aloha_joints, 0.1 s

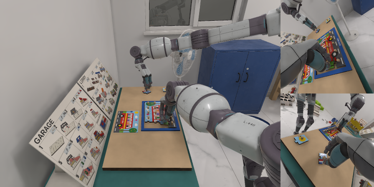R joints 81 29 -68 29 104 -99 -123, 786 -363 874, -2 3 -100, -50 87 3, 18, tips 22 39 153, 33 77 155, 9 77 155. L joints 75 38 -85 103 59 -50 -6, 642 6 868, 14 12 -98, -33 94 7, 0, tips 21 -48 153, 33 -69 155, 9 -67 154. Torso joints 538. Base. Camera 648 749 1451, 14 -86 -50, -99 -15 -3
[1.317, 0.665, -1.477, 1.802, 1.027, -0.864, -0.098, 0.00, 0.021, -0.048, 0.153, 0.033, -0.069, 0.155, 0.009, -0.067, 0.154, 1.419, 0.501, -1.189, 0.499, 1.818, -1.731, -2.142, 0.15, 0.022, 0.039, 0.153, 0.033, 0.077, 0.155, 0.009, 0.077, 0.155, 0.538, 0.000, 0.000, 0.000]

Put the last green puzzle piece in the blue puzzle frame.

[1.312, 0.664, -1.479, 1.797, 1.029, -0.859, -0.102, 0.00, 0.022, -0.053, 0.151, 0.033, -0.066, 0.154, 0.009, -0.065, 0.153, 1.416, 0.496, -1.193, 0.494, 1.816, -1.727, -2.145, 0.15, 0.022, 0.039, 0.153, 0.033, 0.077, 0.155, 0.009, 0.077, 0.155, 0.539, 0.000, 0.000, 0.000]
